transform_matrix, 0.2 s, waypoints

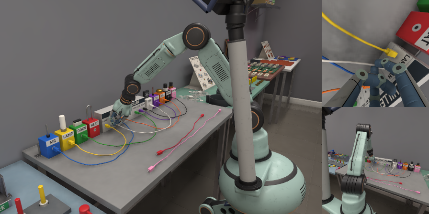R 557 153 864, 47 1 -88, 88 0 47, 13, tips 0 28 102, 8 2 146, -8 2 146. Base. Camera -254 933 1354, 53 -77 -34, -82 -57 1
matrix: -0.003 0.882 0.471 0.557 1.000 -0.001 0.007 0.153 0.006 0.471 -0.882 0.864; gripper: 0.013; thumb: 0.000 0.028 0.102; index: 0.008 0.002 0.146; middle: -0.008 0.002 0.146
base: 0.000 0.000 0.000

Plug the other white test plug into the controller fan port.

matrix: -0.001 0.882 0.471 0.555 1.000 -0.002 0.005 0.152 0.006 0.471 -0.882 0.864; thumb: 0.000 0.028 0.101; index: -0.008 0.000 0.138; middle: 0.008 0.000 0.138
